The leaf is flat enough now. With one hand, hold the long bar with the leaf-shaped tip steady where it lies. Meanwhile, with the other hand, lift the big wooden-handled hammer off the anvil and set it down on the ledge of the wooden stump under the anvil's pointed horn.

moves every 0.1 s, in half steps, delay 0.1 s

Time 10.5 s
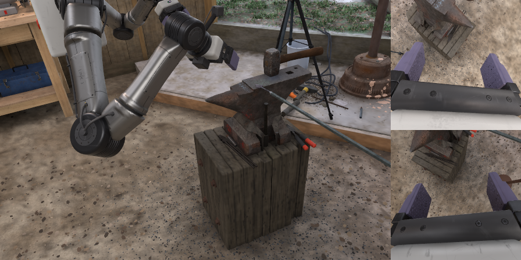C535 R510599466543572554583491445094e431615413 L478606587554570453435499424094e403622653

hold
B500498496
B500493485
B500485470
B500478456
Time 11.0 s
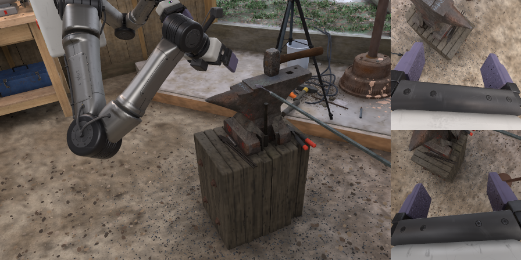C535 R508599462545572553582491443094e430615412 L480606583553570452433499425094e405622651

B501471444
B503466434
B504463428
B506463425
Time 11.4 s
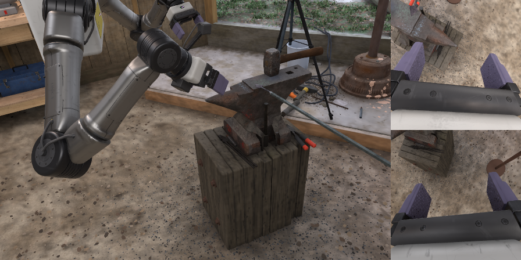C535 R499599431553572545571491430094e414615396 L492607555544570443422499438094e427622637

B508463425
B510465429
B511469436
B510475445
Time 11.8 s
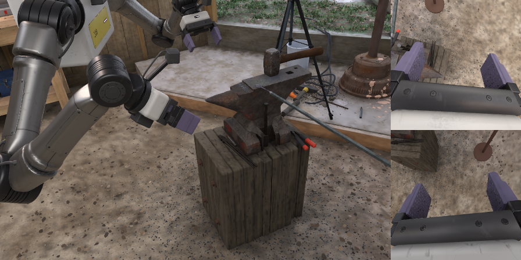C535 R483598396561572533555491417094e392615380 L502607518531570435410499456094e457622612

B508481457
B506488471
B503494486
hold
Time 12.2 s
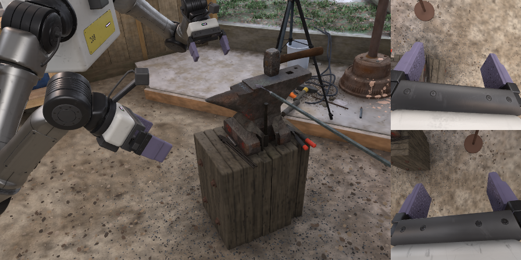C535 R473598379565572525545491411094e379615373 L506607499523570432406499466094e473622595

hold
hold
hold
hold
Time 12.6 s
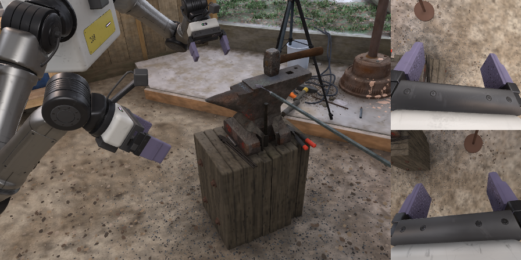C535 R473599380565572526545491411094e378615373 L506607500523570432406499466094e474622594

hold
hold
R500502500 L500502500
R500512500e500512500 L500512500e500512500
R500528500e500528500 L500528500e500528500
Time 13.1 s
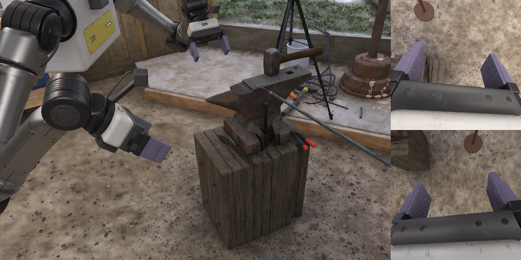C535 R473599380565572525545491411094e378615373 L506607499523570432406499466094e474622594

R500544500e499542501 L500544500e499542501
R500552500e497548506 L500552500e494546503
R500552500e497548506 L500552500e494546503
R500544500e499544501 L500544500e499544501
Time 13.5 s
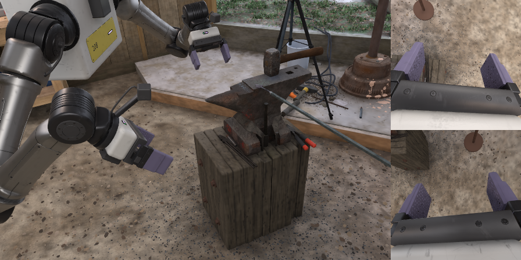C535 R473608379565572526545491411094e377625374 L506616499523570432406499466094e473632594

R500540500e500542500 L500540500e500542500
R500540500e500540500 L500540500e500542500
R500540500e500540500 L500542500e500542500
R500540500e500540497 L500540500e501540499
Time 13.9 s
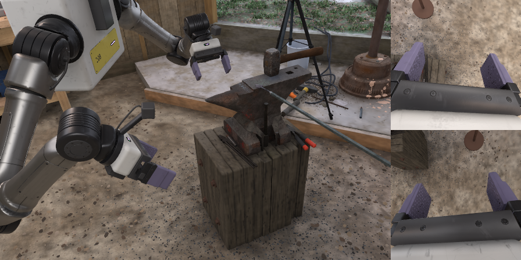C535 R473617379565572525545491411094e377634374 L506625499523570432406499466094e473640594

R500532500e503538494 L500532500e507538499
R500518500e504526493 L499516499e510526496
hold
hold
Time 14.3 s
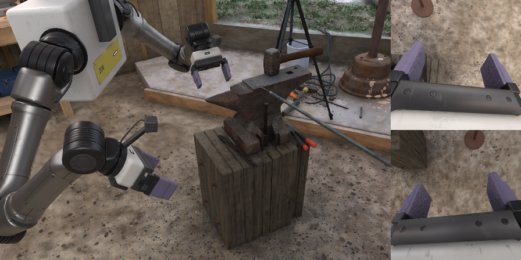C535 R472623380565572525545491411094e378639373 L505631499523570432406499466094e474646594

hold
hold
R513506516504504501460 L508504517496496504468
R531510534510510504460 L519504534490492510500
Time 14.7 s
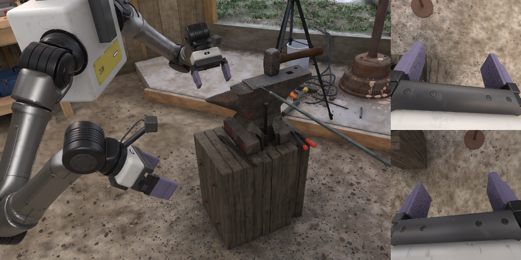C535 R473623380565572525544492411094e379639373 L505631499523569432406498466094e473646595

R552516559517516506460 L532504558483488517500
R564520574523520509500 L540504573479486521500
R571522581525522509500 L544508580477484522500
R571522581525522509500e583524508 L544506580477484522500
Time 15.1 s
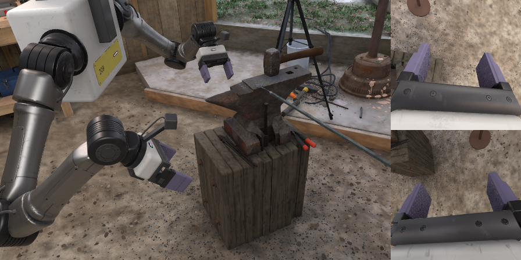C535 R484626392564572527533506406094e390641371 L512632512521563426411482459068e464644607

R571522581524522507500e590534524 L543506578477484522500
R571522581524522507460e593540538 L543506578477484522500
R571522581525522509466e593542549 L544506580477482522500e462498526
R571522581524522510500e591542559 L544506580477482522500
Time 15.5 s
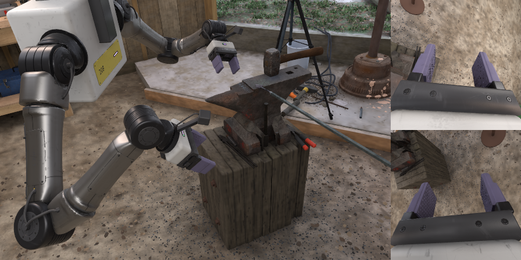C535 R497631407564571529519522404070e404646375 L520633526520555419419463455062e457642614

R570520580524522510500e587540569 L543508578476484524500
R570520580524522507500 L544508577476484524500
R570522580524522507500 L546506578479484524500
R570522580524524510500 L544506580479484524500
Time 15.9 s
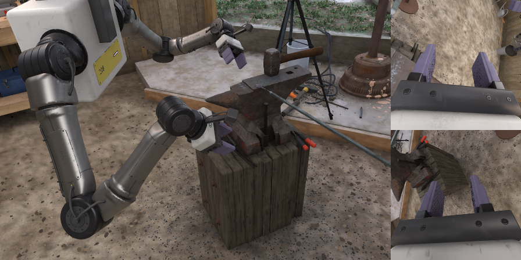C535 R512635424564570531501539408045e423655389 L530634543522544413433442454062e451642618

R571522581524524510500 L544506580477484522500
R573522580524522507500 L546506578477482522500
R571522579524522507500 L546506578477482522500e507502496
R570522577524522510500 L546506578477484522500e511500494
